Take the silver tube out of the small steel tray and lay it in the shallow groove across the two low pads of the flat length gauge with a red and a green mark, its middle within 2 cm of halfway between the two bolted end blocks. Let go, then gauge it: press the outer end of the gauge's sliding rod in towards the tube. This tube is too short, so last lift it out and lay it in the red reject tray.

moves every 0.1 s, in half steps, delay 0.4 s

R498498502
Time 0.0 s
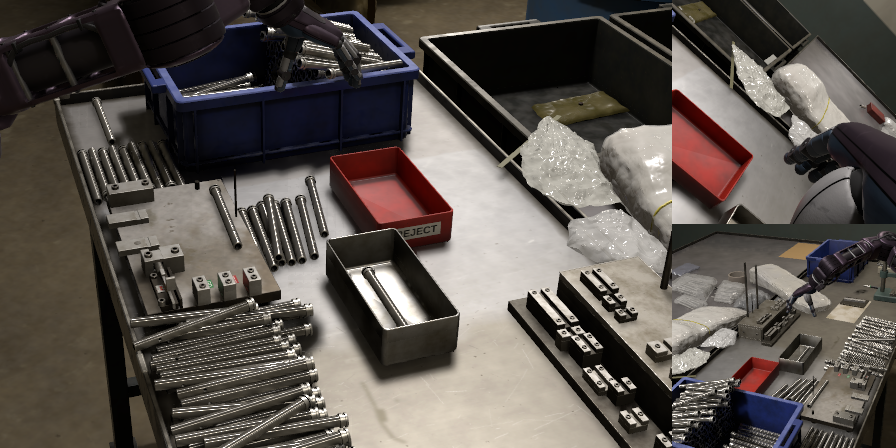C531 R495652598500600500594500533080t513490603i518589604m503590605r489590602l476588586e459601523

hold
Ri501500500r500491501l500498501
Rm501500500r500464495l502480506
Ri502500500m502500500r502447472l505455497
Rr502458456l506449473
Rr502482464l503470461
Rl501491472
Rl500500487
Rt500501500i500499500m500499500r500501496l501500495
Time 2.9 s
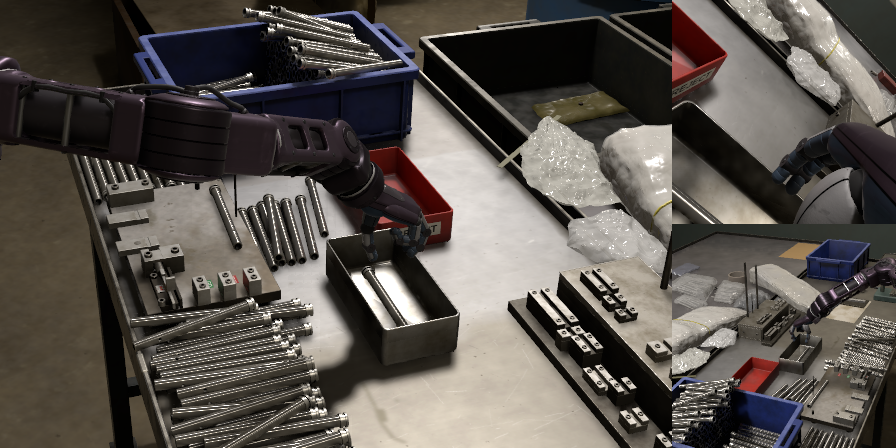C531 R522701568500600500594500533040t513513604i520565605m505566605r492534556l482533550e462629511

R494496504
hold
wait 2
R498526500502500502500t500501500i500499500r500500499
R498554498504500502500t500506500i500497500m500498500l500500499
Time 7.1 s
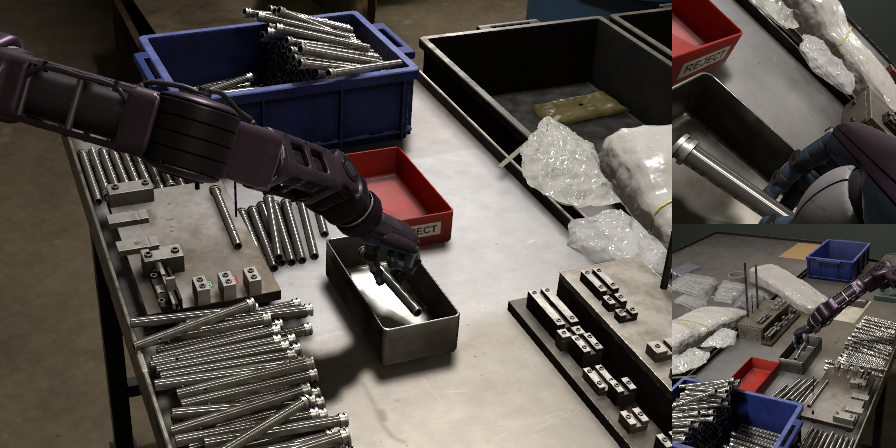C531 R521709568499600501594500533008t513528604i520548606m505549605r492534548l482534543e463631515

R498458502e500458502
R496474500e500470502
hold
Rt501522491r500501500
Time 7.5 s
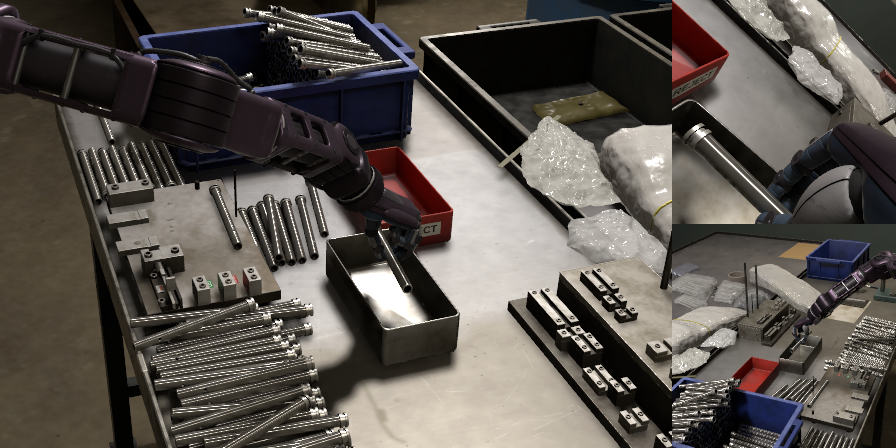C531 R521700568499600501594500533008t515528604i518550606m505549604r492535547l482534543e463622515

hold
hold
hold
R468496514500500504500
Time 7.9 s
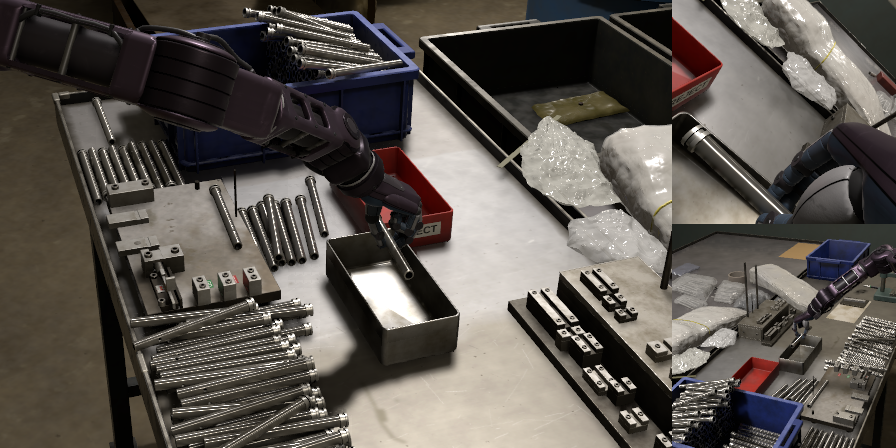C531 R521696568499600501594500533008t514528605i518549606m505549605r491535547l482535543e463616516

R436496526500498510500
R408498539500496512500
R396498543500496512500t501522491
R390500547500496514500
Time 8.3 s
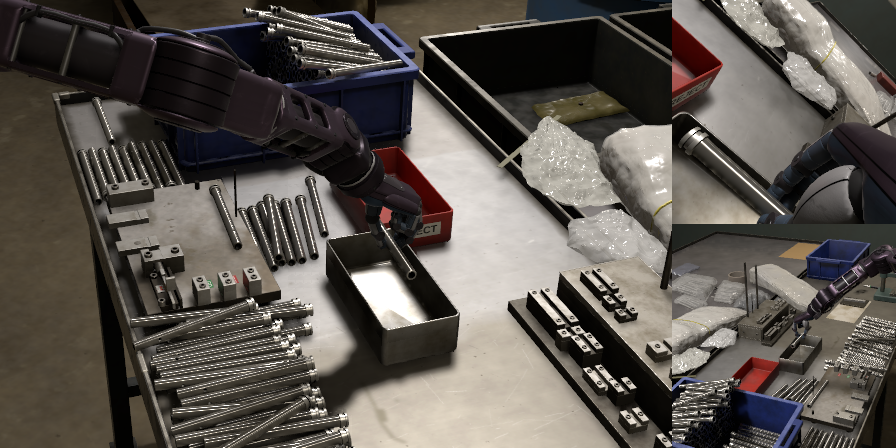C531 R521696568499600501594500533008t513528605i518549606m505549605r491536547l482535543e463616515

R390500547500496514500
R390500547502496514500
R388500547502496514500
R388500547500496514500e508506524
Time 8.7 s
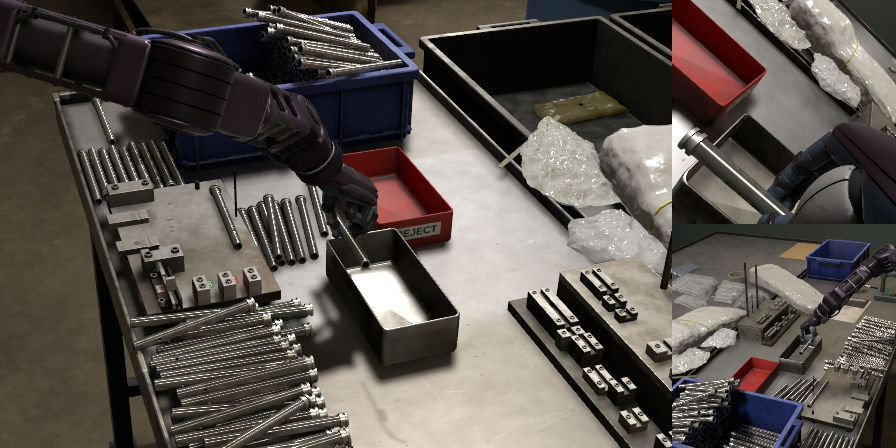C531 R503696575492600501593507535008t513528604i518549606m505549605r491536547l482535543e462616513

R390500549500496514500
R390500547500496514500
R390500547500496514500
R390500547500496510500
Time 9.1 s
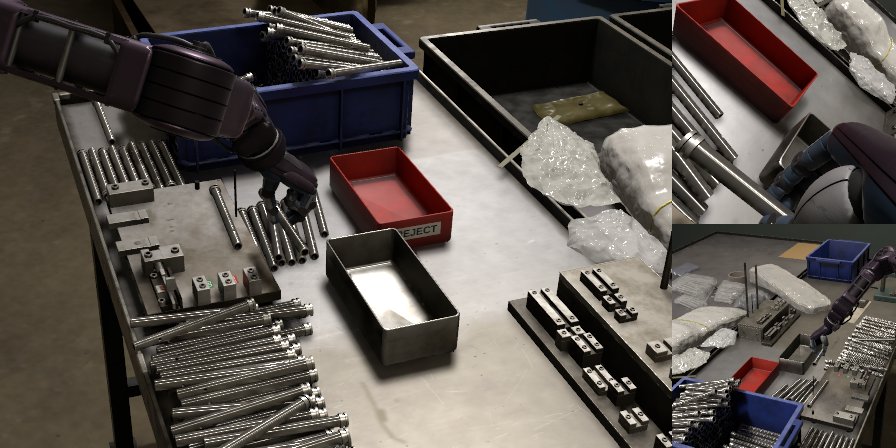C531 R484697583484599502592515537008t512528604i518549606m505550605r491536547l482535543e462618514

R390502547
R390508547e504540572
R392516545500500502500e505528590
R406524539e505514594
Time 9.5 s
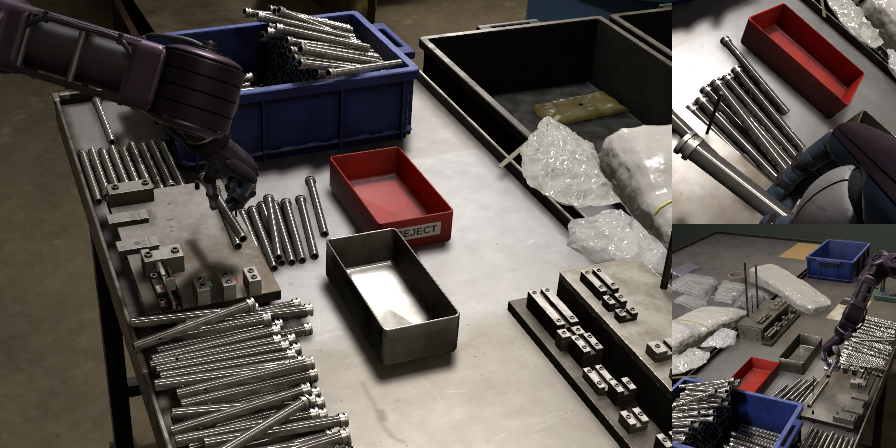C531 R460697593474597501589523540008t512528604i518549606m505550605r491536547l482535543e464621521

R428528530e501506588
R458518518e498502556
Re500498522
hold
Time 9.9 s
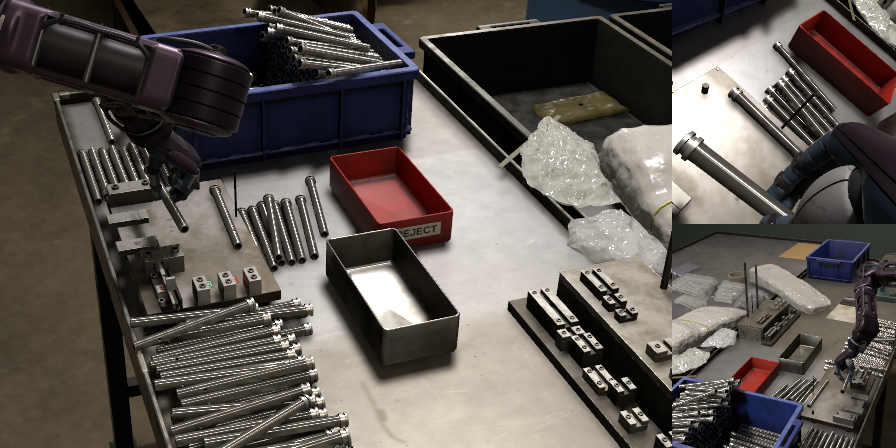C531 R439699601472596501588525540008t512528604i518549606m505550605r491536547l482535543e465628535

hold
R498500500
R496504502498502500500t502521492i499483493
R494512504496506500500e498500520
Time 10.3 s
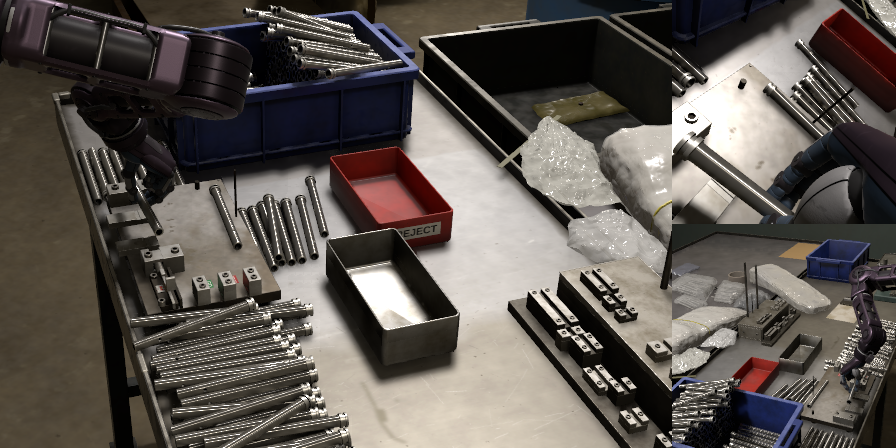C531 R432702604472596501588525540008t512528604i518549606m505550605r491536547l482535543e465629547

R494516506494510498500e496502532
R494518506492512498500e494502536
R494524504492510498500e494504534
R496532502e494506526
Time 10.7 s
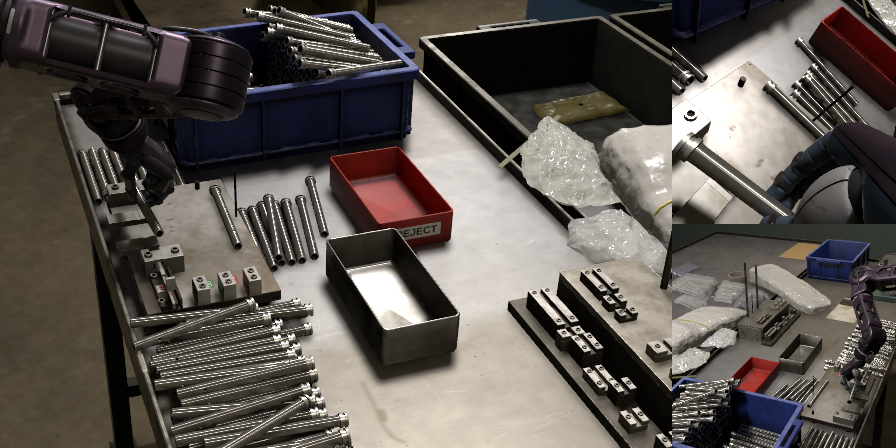C531 R432703604472596501588526539008t511528604i518549606m505550605r491536547l482535543e465629547

R498534500t505523491i500486493e494512514
R500526500
R498518500t506522491i498487494
R498510502i496490496m499491496
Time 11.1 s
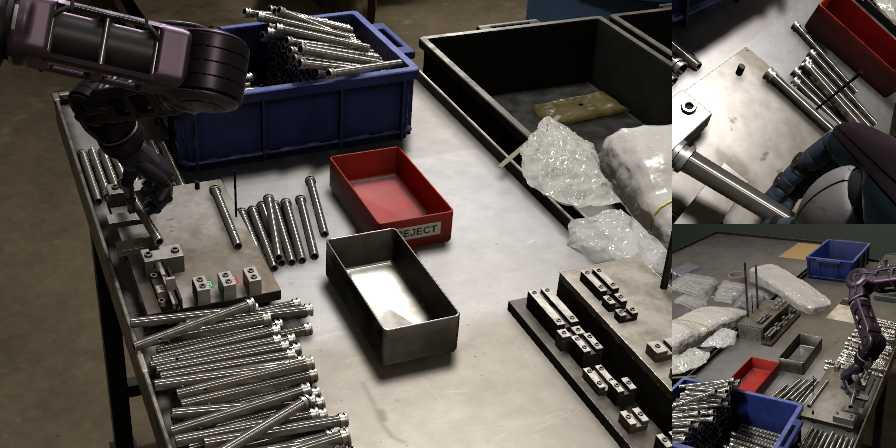C531 R431706605473596498591526532008t510528605i518548606m505550605r491536547l482535543e464629553

R498504502
Ri497488495
hold
hold
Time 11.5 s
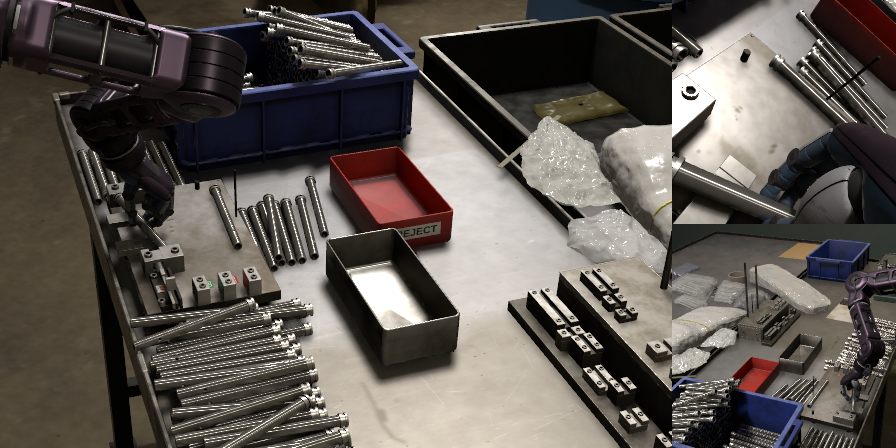C531 R431712604473596498591526532008t510528605i521546605m505550605r491536547l482535543e463632555

R498500502
R498500502500502500500t506520493m500492497
R498500502500510500500t506517494i497489496m500493497
R498500500500518500500t505516495i497490496m499494498
R498500500500522500500t505514496i497491497
R500500500500522500500t504513496m499495498
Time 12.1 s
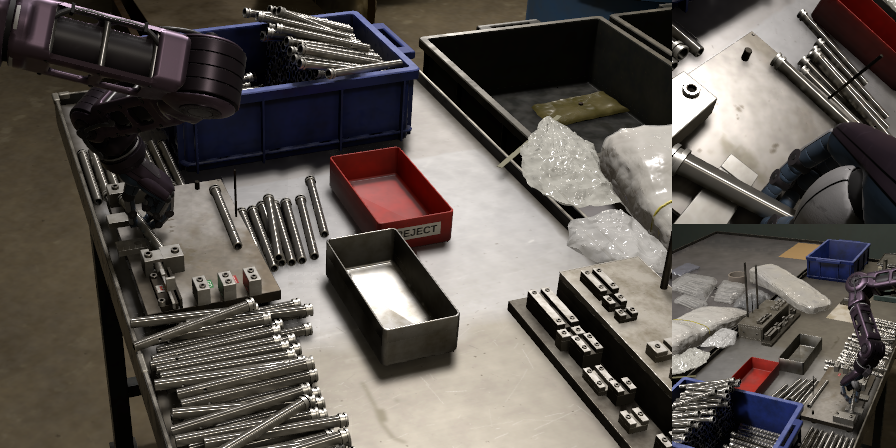C531 R431713605473596498591526532008t511528604i521547606m505550605r491536547l482535543e463632555

R500500500500514500500m500496498
Rt503513497i498491497m501497499
Rt503512497
hold
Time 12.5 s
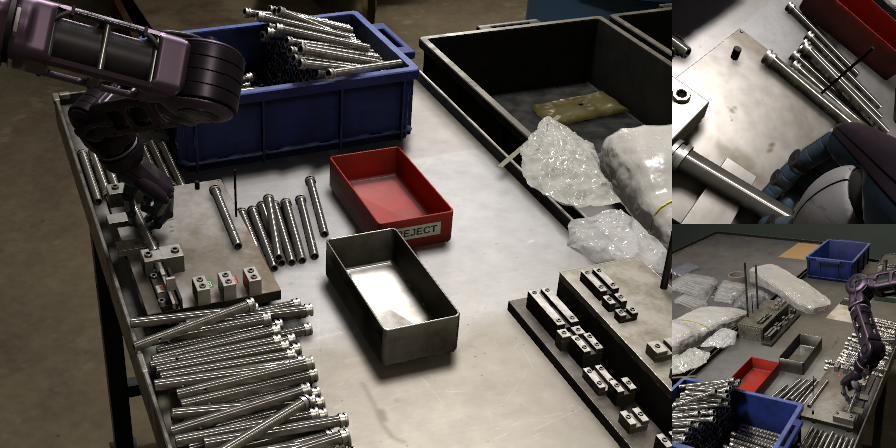C531 R431713605473596501594526523009t513527605i520548606m504550605r491536547l482535543e462634555

hold
R498500502500494500500t502510497i499493497m499498499
R498500502500486500500t502509498i499494498
R498500502500480498500t501508498m500499499
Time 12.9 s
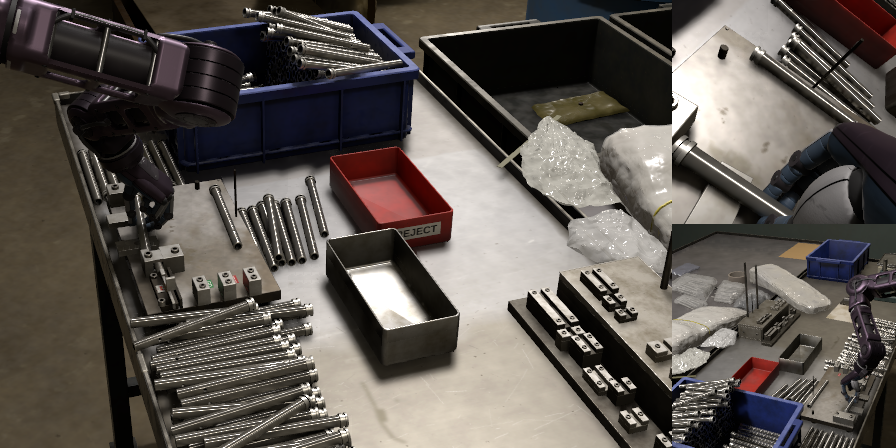C531 R431713605473596503595526517009t513527605i520548606m505550605r491536547l482535543e462635555

R498500502500480498500t501507498i499494498r500500501l500500501
R498500502500486500500i499495498m501500500r500499502
R498500502t500507498l501499502
Rt501506498r500499502
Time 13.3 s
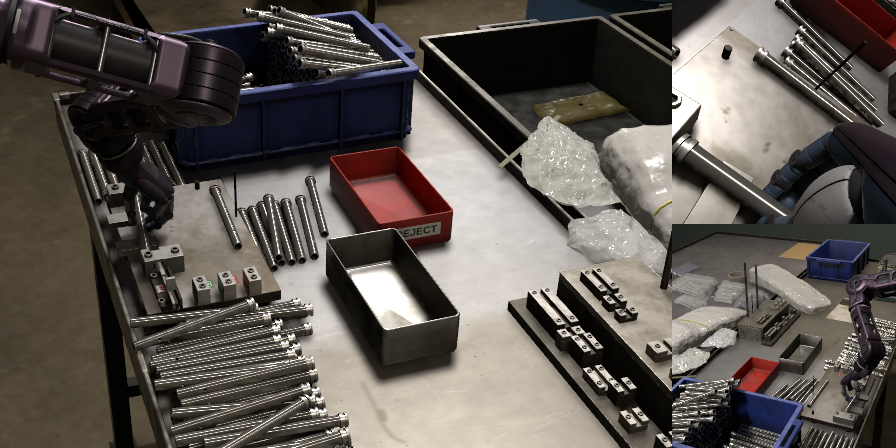C531 R431713605473596502594526519009t513527605i520548606m505550605r491536547l482535543e462634555

hold
Rr500500501l500500501
Rr500500501
hold
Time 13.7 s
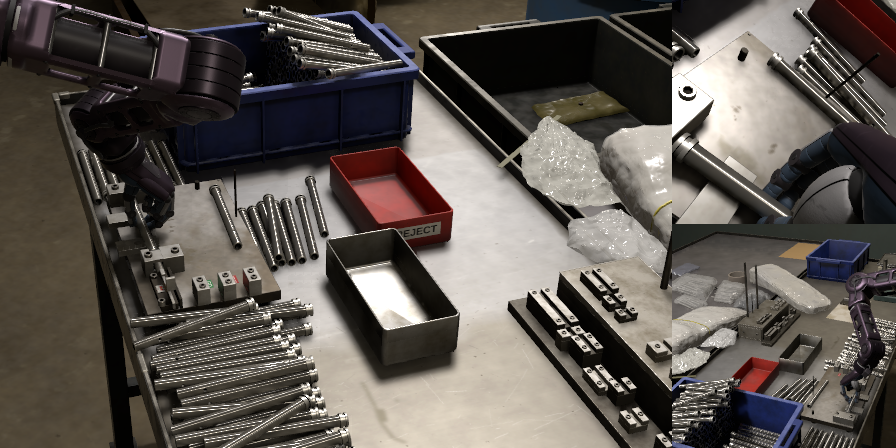C531 R431713605473596499592526530010t513527605i521549606m506550605r491535549l482535544e463633555

R498502502
hold
hold
Rl500500501
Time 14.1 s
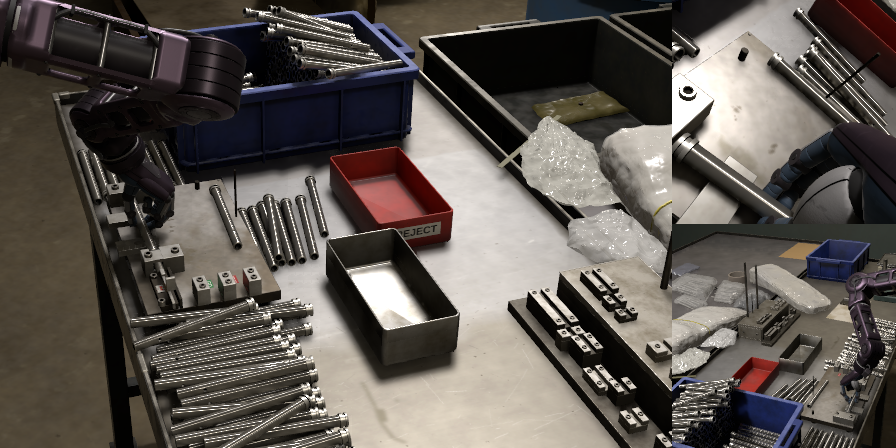C531 R431713605473596499592526530010t513526605i521549606m506550605r492535551l482534546e463633555

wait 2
Rt500503500i499498500
Rt500501500i500500501l500500499
Rt500498500i500502500m500502500
Rt500496499i500504499m500505500
Rt500494500i500509499m500506500r500500501l500500501
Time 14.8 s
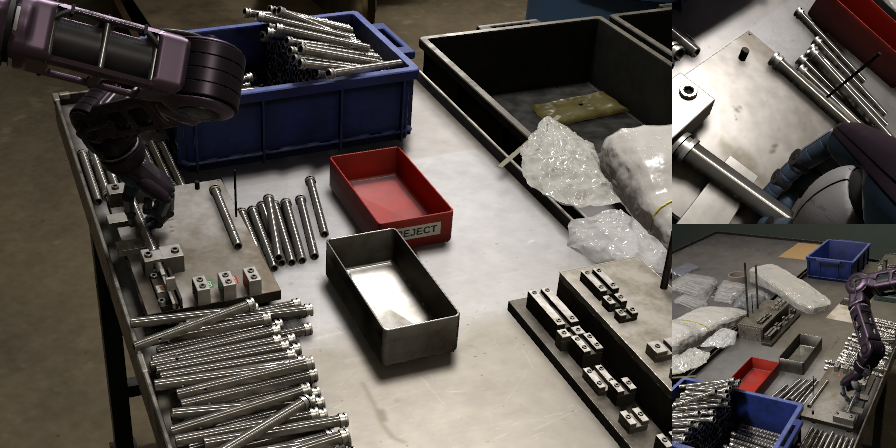C531 R431713605473596499592526530010t513526605i520549606m506550605r492535551l482534547e463633555

Rt500497500i500507499r500500502
Ri500504500r500499503
Rt500501500l500500501
R498484500498500500500t500498500i500502500m500503500r500500502l500500501
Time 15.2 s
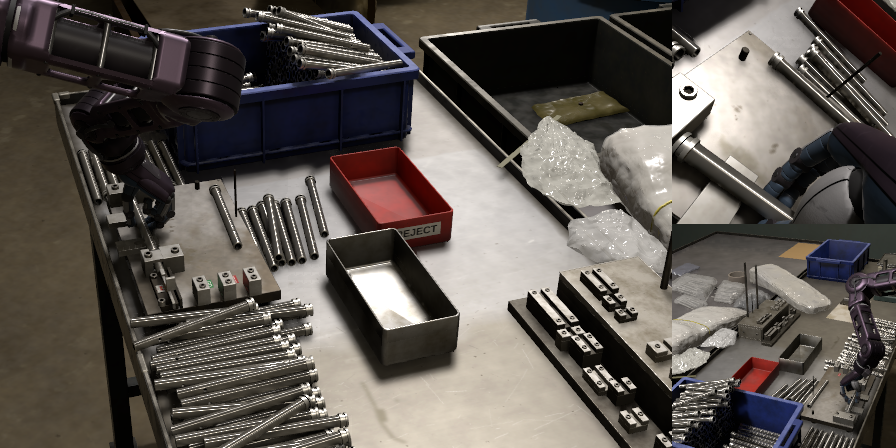C531 R431713605473596499592526530016t513523605i520552606m506553605r492535551l481534546e463633555

R500456498498500504500l500500501e512460500
R506440478496498508500r500500501l501499502e520434486
R514442442492498514500l501499502
R521456410488498518500
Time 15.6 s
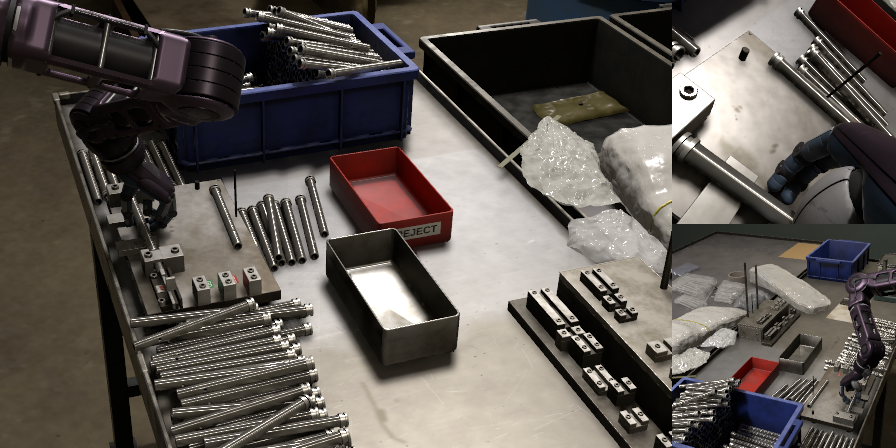C531 R431713605473596499592526530023t513521605i520557606m506557605r492534554l481534547e463633555

R525470392486498522500
R525480388488496522500e495464366
R525484388488496520500e479486342
R527486388488496520500e459500340
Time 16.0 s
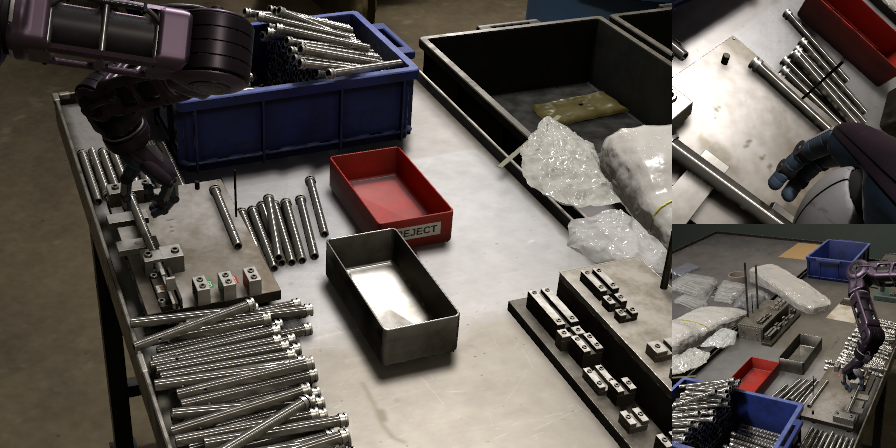C531 R433702598467594495590533530027t513519605i520559605m506559605r492534555l482533550e466623551

R529490386488496520500e443504348
R531500392490498516500e437502368
R529516404494498508500e435514394
R522532432e452520432
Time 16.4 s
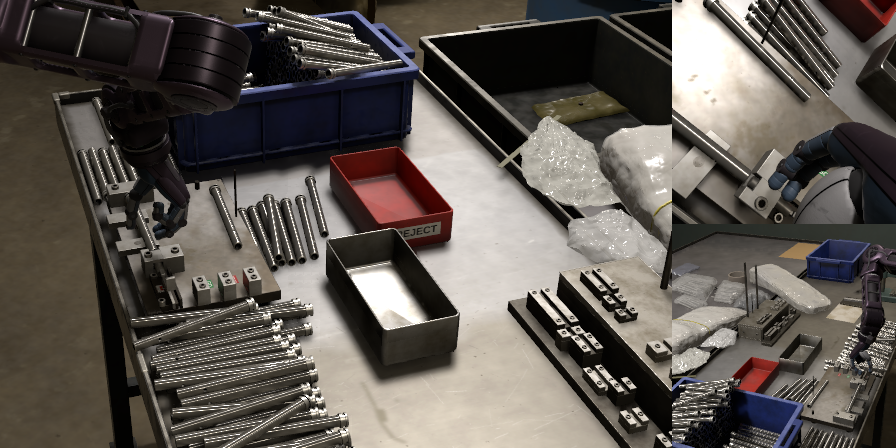C531 R438698575454588487583547528027t513519605i520559605m506559605r492534555l482533550e466615525

R510544468
R502540494
hold
R498506504
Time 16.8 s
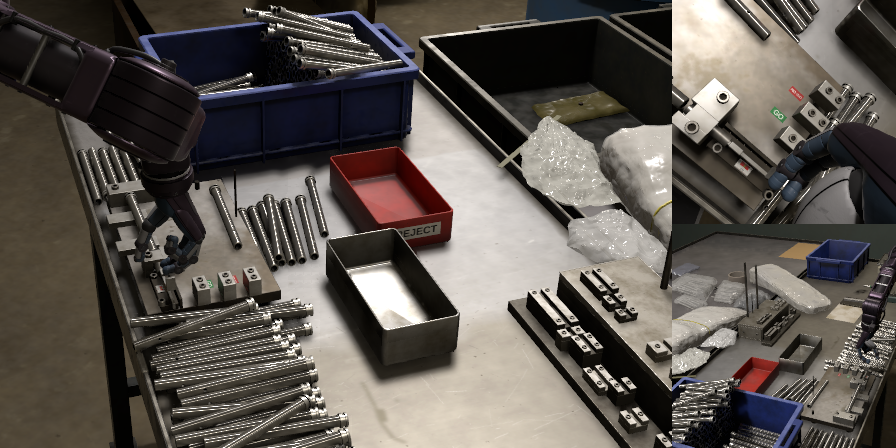C531 R443698557447583483578556527027t513519605i520559605m506559605r492534555l482533550e454616499

hold
hold
hold
R498500506
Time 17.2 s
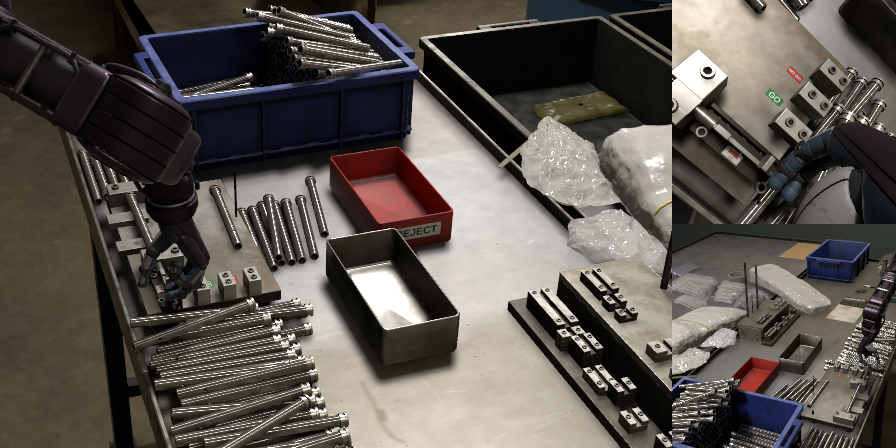C531 R445705552447583482578556527027t513519605i520559605m506559605r492534555l482533550e452620496

R496500512
R496500514
R496498514
R496498514
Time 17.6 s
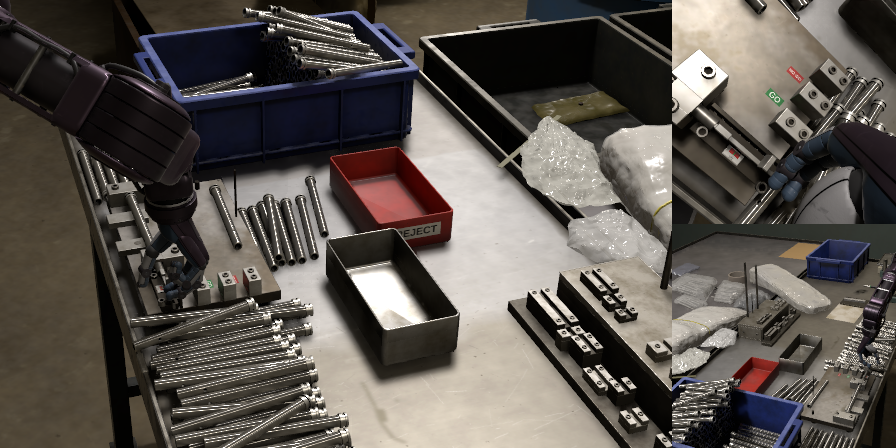C531 R445705552447583482578556527027t513519605i520559605m506559605r492534555l482533550e452620496

R496498516
R496500516
R496500516
R496498514i500501500
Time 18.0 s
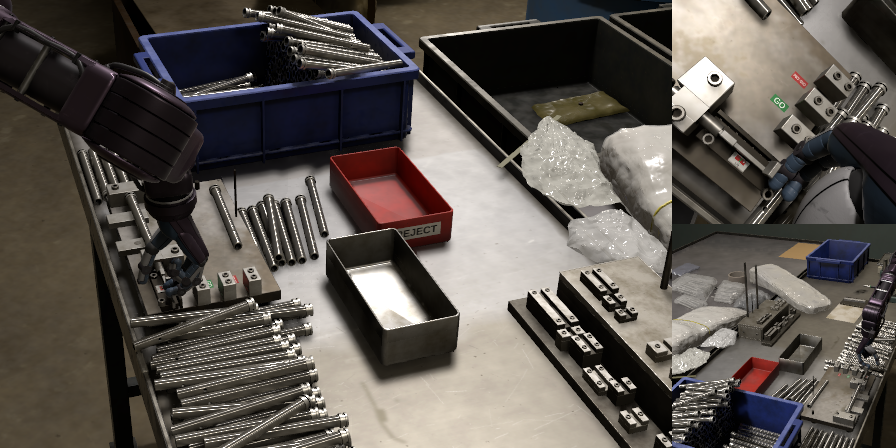C531 R444705555447583482578556527027t513519605i520559605m506559605r492534555l482533550e453620498

hold
R498498502
hold
Ri502502501
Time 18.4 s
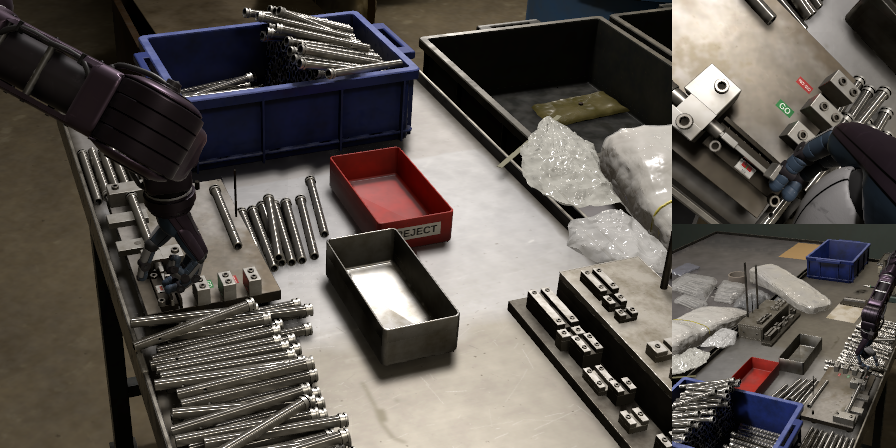C531 R444705556447583482578556527027t513519605i519558605m506559605r492534555l482533550e454621500

Ri502502501
Ri503502500
hold
R500498500
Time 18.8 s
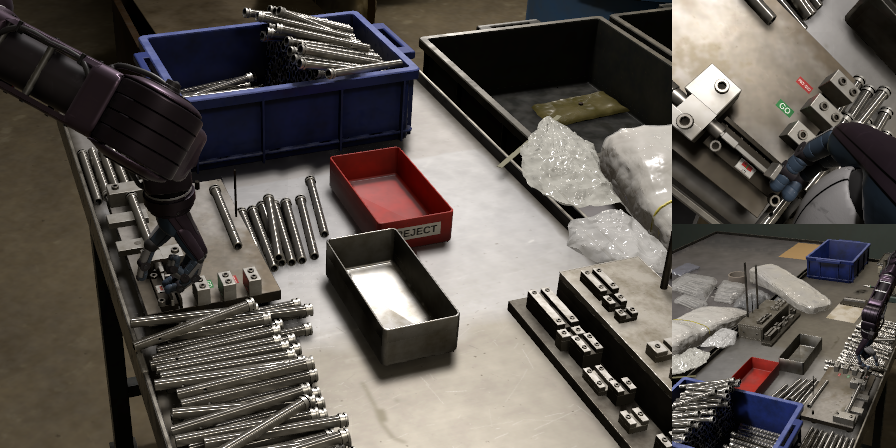C531 R444705556447583482578556527027t513519605i519559605m506559605r492534555l482533550e454621500

R504494490
R504478490
R498456504
R488448532500500498500i500499500
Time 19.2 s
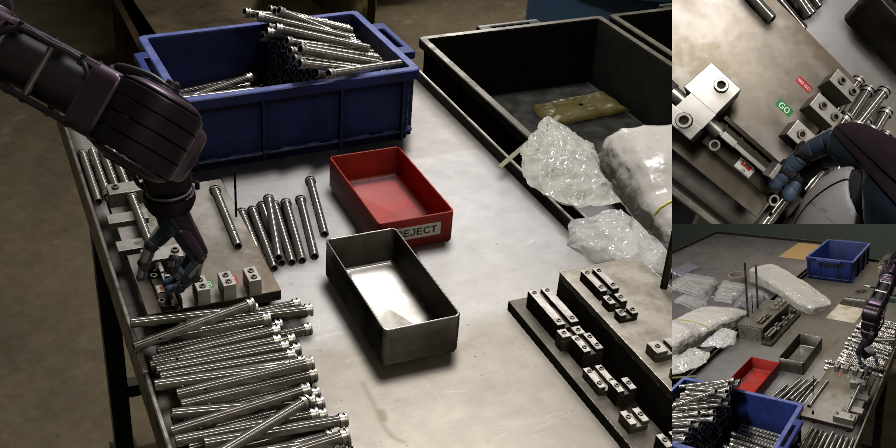C531 R444705556447583482578556527027t513519605i520559605m506559605r492534555l482533550e454621500

R474464568500500494500
R467486596502498488500i499499500
R463500610506498484500i499499500e551528614
R465506612508500480500e551512636
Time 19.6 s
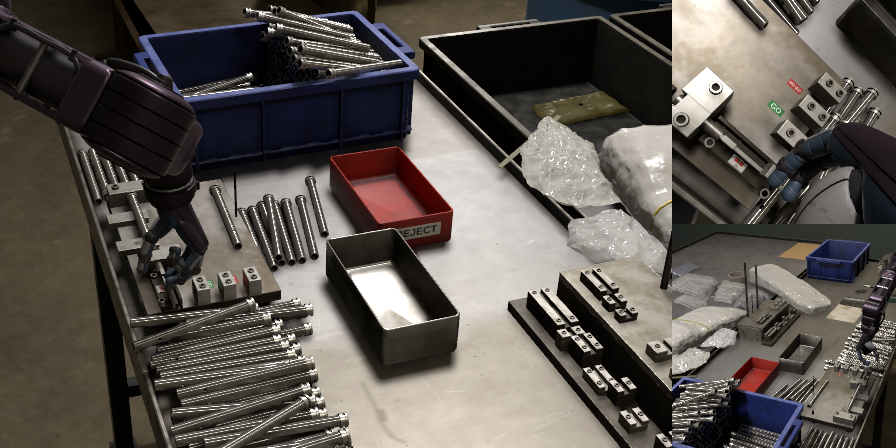C531 R444700556447583482578556527028t513519605i521561605m506559605r492534555l482533550e453619497

R467510610508500478500e545496656
R469512610508500478500e529492666
R471516608508500478500e511490666
R475518600508500478500e495494652
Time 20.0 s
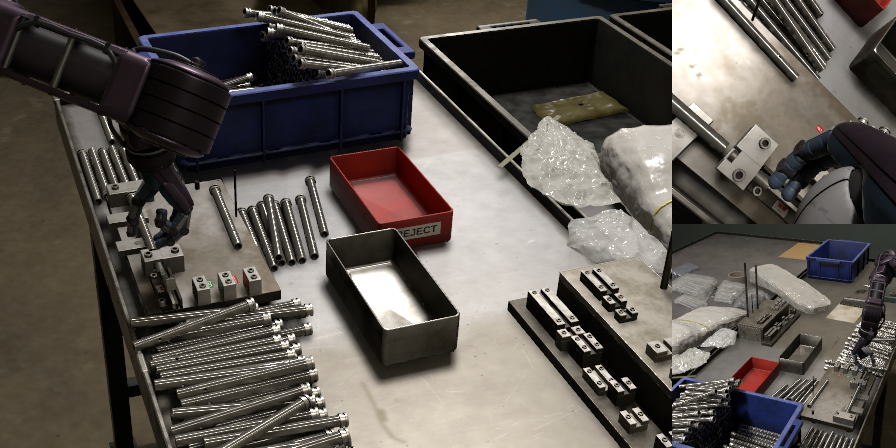C531 R438697574454587483583548529027t513519605i520559605m506559605r492534555l482533550e461621512

R479516586508500480500e483506620
R484510564506500486500
R490504532
hold
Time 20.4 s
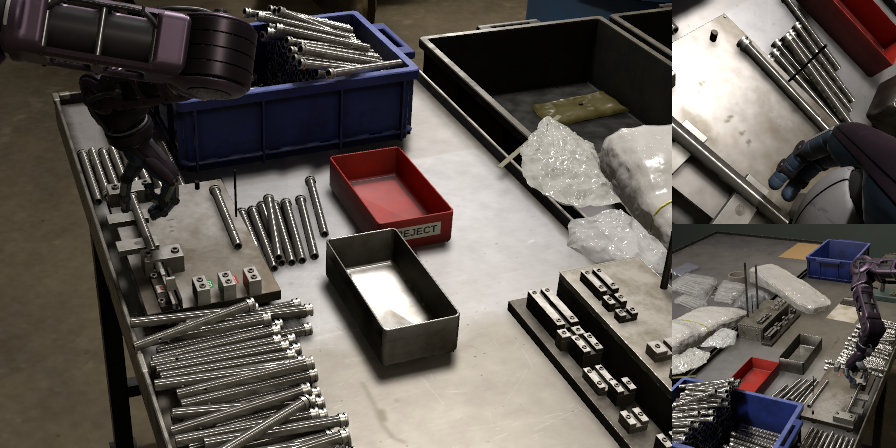C531 R433700595468594488589534531027t513519605i520559605m506559605r492534555l482533550e467621544

hold
hold
hold
R498500502
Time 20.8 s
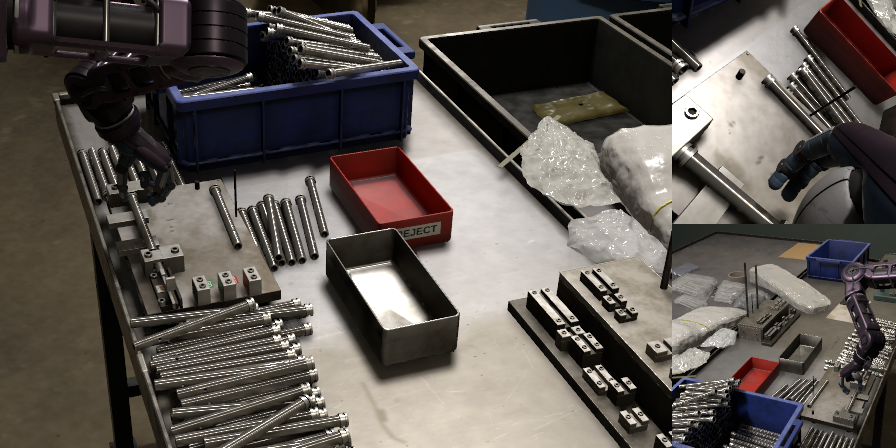C531 R430702606476597491591526532027t513519605i520559605m506559605r492534555l482533550e464622562

R500506502t500501500i500499500m500499500
R500518500502502500500
R500530500t500504500m499498500
R500538500t500509498i499497499m499496499r500500499l500500499
R500536502t500501500i500499500m500499500r500500501l500500501
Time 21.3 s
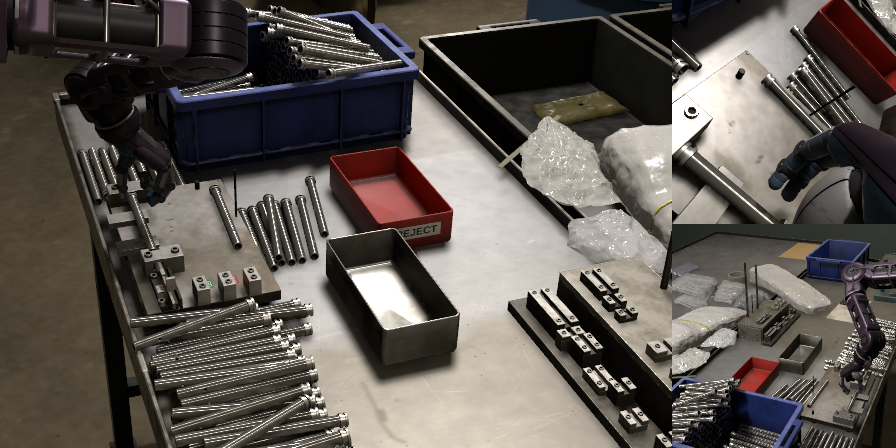C531 R431702606476597491591526532027t513519605i520559605m506559605r492534555l482533550e464622562

R498530502l500500501
R498520500r500500501
R498512500
hold
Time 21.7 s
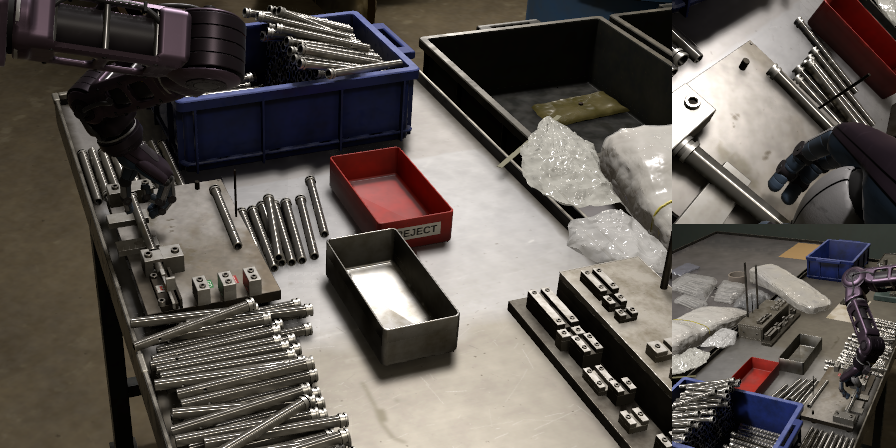C531 R431709605475597492591526531019t513525604i520557605m505556605r492534555l482533549e463626561

hold
R498500502t500506500i500495500m500495500
hold
Rt500506500i500495500m500495500
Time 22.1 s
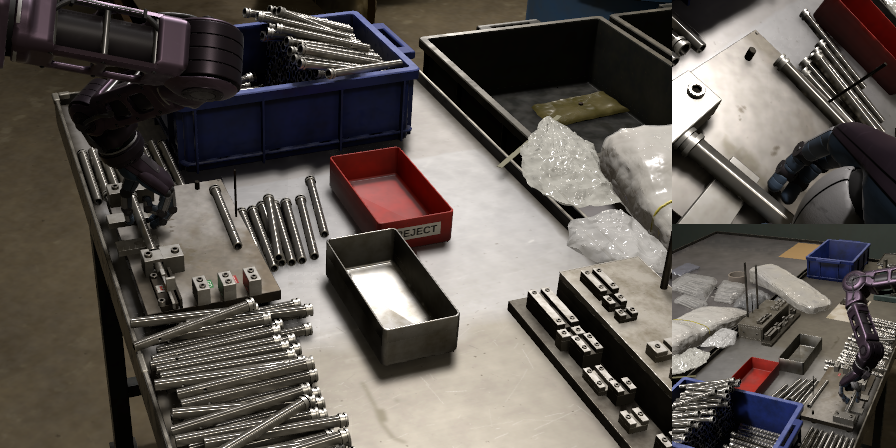C531 R431712605475597492591526531022t513522605i520557605m505557605r492534556l482533550e462629561

Rt500505500i500495500m500495500
Rt500500499i500495500m500495500
Rt500502499i500498500m500499499
Rt501509498i499498499m500497498r500500499l500500499
Rt501515496i499496498m499496498r500500497l501500498
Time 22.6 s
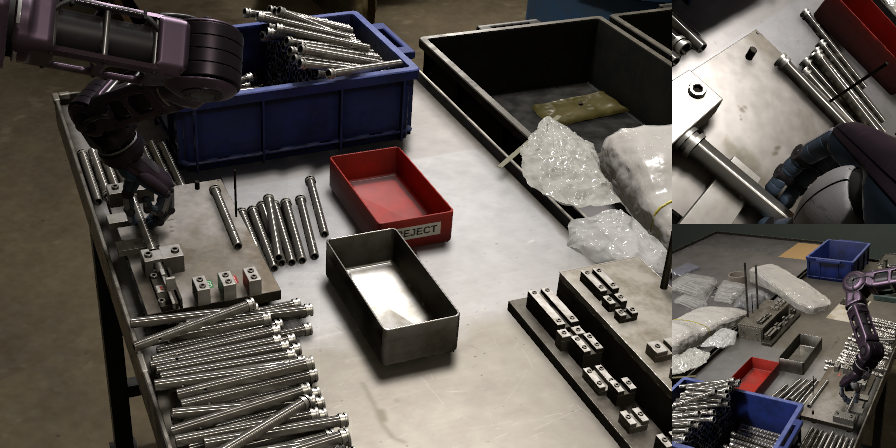C531 R431712606475597492591526531013t513527605i520553605m505552605r492534556l482533550e462629561

Rt502518494i498493497m499493497
Rr500500497l501500498
Rm500492496l500500498
Ri499492497r500500498l500500498
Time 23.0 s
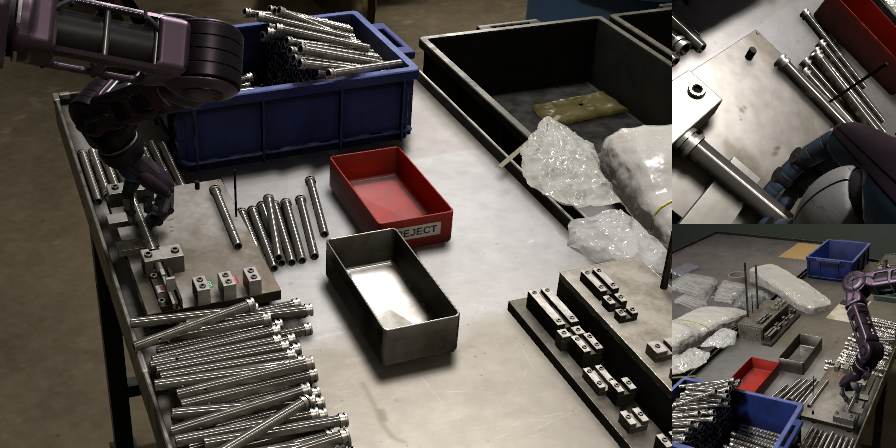C531 R431712606475597492591526531011t513527605i520550606m506551605r492534556l482533550e462629561

Rt501515495r500500498l500500498
hold
R498486500m499492497r500500498l500501498
R500460500
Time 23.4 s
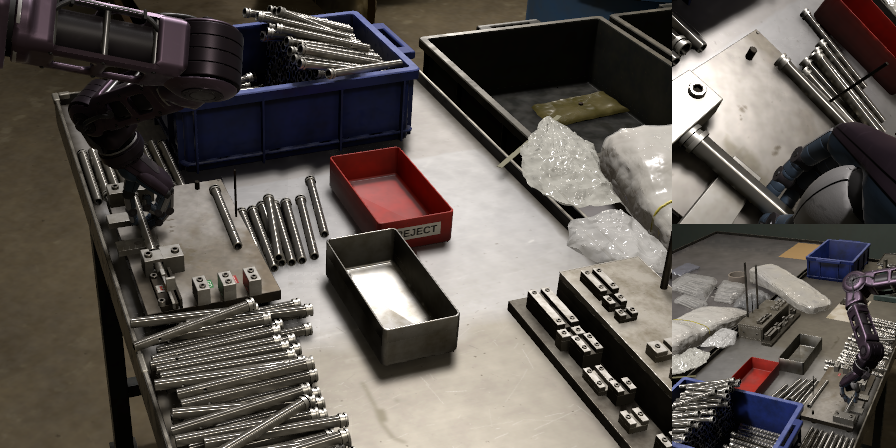C531 R431712606475597492591526531009t513529604i520551605m505551605r492534552l482533547e462629561

R510434502500500498500
R530416510r500501498l500501498
R552414518500500496500
R570424526502500492500
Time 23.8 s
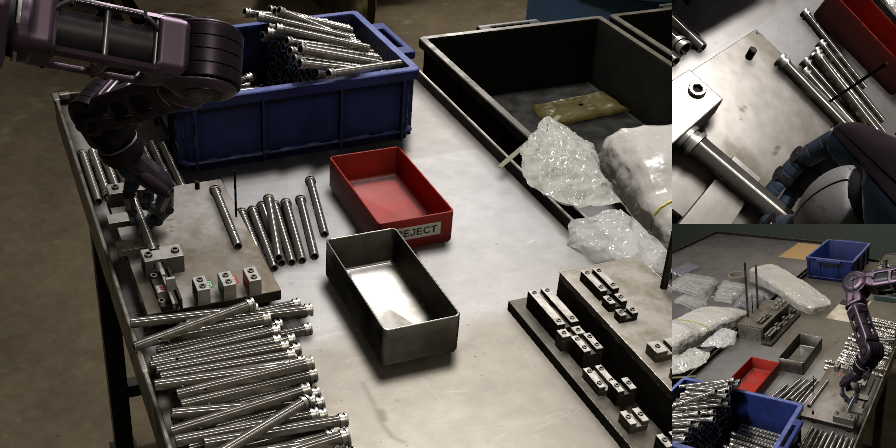C531 R431712605475597492591526531009t513529605i520550605m506550605r492533551l482533546e462629561

R586438531504500488500
R596454535504500488500r500501499
R602468535504500488500
R604482535504500488500
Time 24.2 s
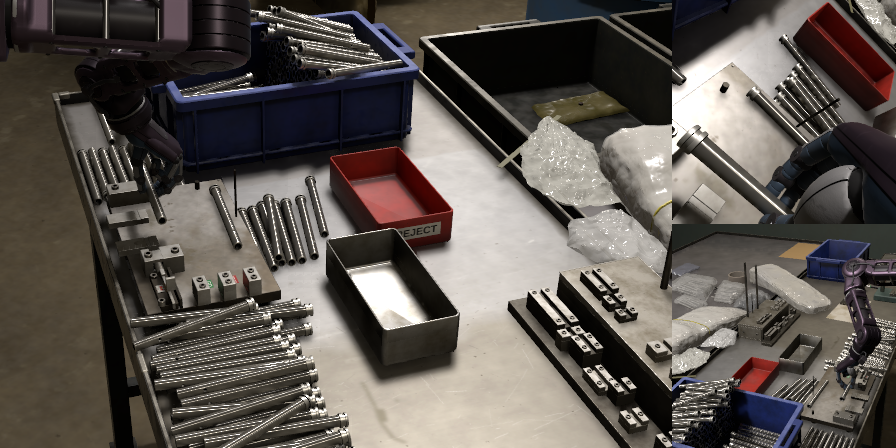C531 R436697607477597492592524531009t512529605i520550605m505550605r492534548l482535543e465617559

R604492533504500488500
R606496535504500488500
R604492535504500488500e498496510
R604484535504498486500e498506514
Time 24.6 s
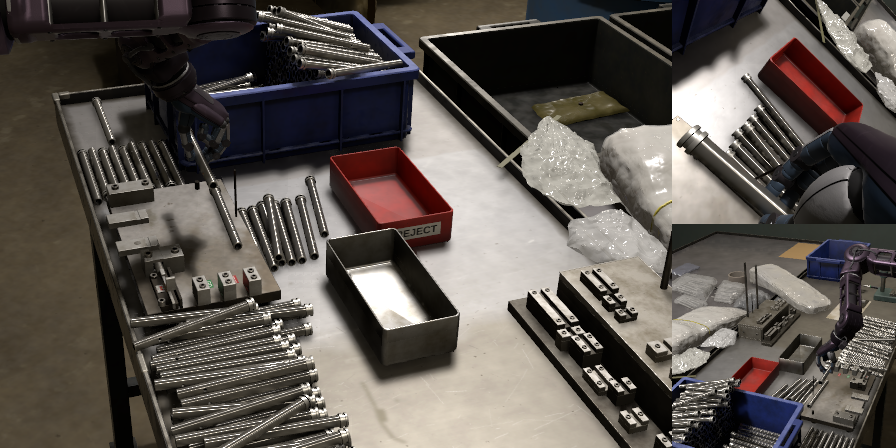C531 R455688613484599495593517532009t512529605i520550605m505550605r492535547l482535543e467607555

R602476533504498486500e500514506
R600468533504500488500
R598460531504500488500
R596454533504500486500
